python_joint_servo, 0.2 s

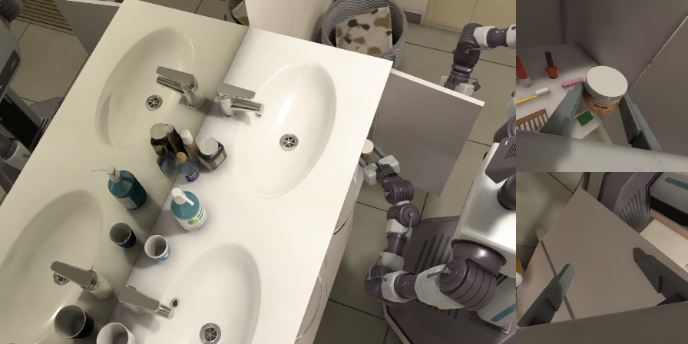R joints 101 89 -137 91 -56 46 33, 268 -427 519, -5 72 -69, -83 35 43, 104. L joints 28 6 -84 100 32 -46 -158, 471 -205 531, 71 -59 -38, -64 -77 1, 57. Torso joints 403. Camera 236 623 2223, 28 -32 -90, -89 -45 -12
right.servo_j([1.756, 1.553, -2.393, 1.584, -0.972, 0.798, 0.575])
right.gripper.move(0.104)
left.servo_j([0.491, 0.096, -1.459, 1.745, 0.567, -0.803, -2.755])
left.gripper.move(0.057)
torso.move(0.403)

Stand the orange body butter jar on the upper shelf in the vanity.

right.servo_j([1.755, 1.553, -2.393, 1.584, -0.971, 0.798, 0.575])
left.servo_j([0.520, 0.042, -1.495, 1.596, 0.705, -0.787, -2.732])
left.gripper.move(0.043)
